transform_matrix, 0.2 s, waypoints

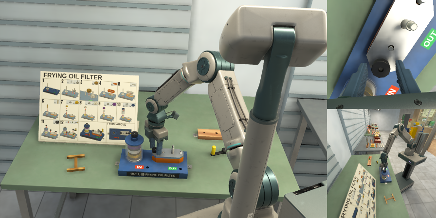R 598 61 82, -1 0 -100, -99 -15 1, 43. Base. Camera -513 563 1060, 76 -36 -54, -41 -91 4
matrix: 0.154 -0.988 -0.008 0.598 -0.988 -0.153 -0.005 0.061 0.003 0.009 -1.000 0.082; gripper: 0.043
base: 0.000 0.000 0.000

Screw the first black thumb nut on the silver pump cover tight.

matrix: 0.149 -0.989 -0.007 0.598 -0.989 -0.149 -0.005 0.061 0.003 0.008 -1.000 0.082; gripper: 0.015
base: 0.000 0.000 0.001
